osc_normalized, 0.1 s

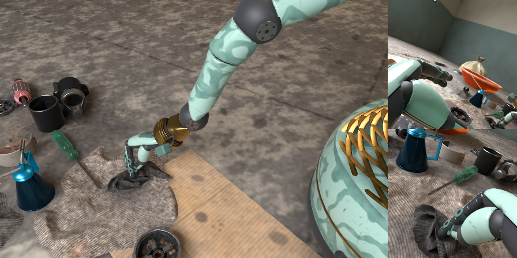R 514 -235 27, 33 26 -91, 68 -73 4, 0, tips 10 47 100, 17 36 103, 2 53 108. L 283 89 153, 35 -92 -17, -92 -30 -25, 81, tips 13 10 103, 18 -89 104, 3 -89 105. Camera 470 234 563, -14 -73 -67, -98 20 -1

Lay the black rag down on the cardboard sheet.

[-0.004, 0.004, 0.006, 0.000, 0.000, 0.000, -0.59, 0.009, -0.063, -0.010, 0.009, 0.068, -0.019, 0.001, 0.078, -0.011, 0.000, 0.000, 0.000, 0.000, 0.000, 0.000, -1.00, 0.000, 0.000, 0.000, 0.000, 0.000, 0.000, 0.000, 0.000, 0.000]
